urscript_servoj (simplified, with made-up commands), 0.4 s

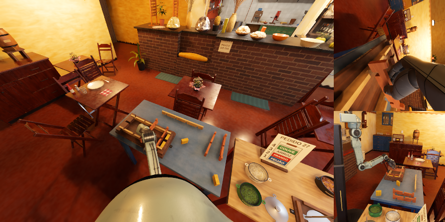R joints -8 3 109 7 -63 -59, 635 87 111, 48 -34 -81, 58 81 0, 8, tips 20 43 148, 31 70 150, 9 70 150, -14 51 67. Torso joints 745. Base. Head -7 46. Camera 110 -10 887, 69 -8 -72, -12 -99 0
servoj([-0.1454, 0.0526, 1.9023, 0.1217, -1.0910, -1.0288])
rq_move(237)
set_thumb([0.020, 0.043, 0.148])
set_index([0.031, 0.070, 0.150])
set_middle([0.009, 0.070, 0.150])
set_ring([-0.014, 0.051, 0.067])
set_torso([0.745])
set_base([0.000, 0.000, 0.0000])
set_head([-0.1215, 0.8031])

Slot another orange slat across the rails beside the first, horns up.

servoj([-0.1327, 0.0392, 1.9006, 0.1554, -1.0641, -1.0611])
rq_move(255)
set_thumb([0.022, 0.066, 0.139])
set_index([0.029, 0.060, 0.146])
set_middle([0.008, 0.058, 0.144])
set_ring([-0.014, 0.050, 0.068])
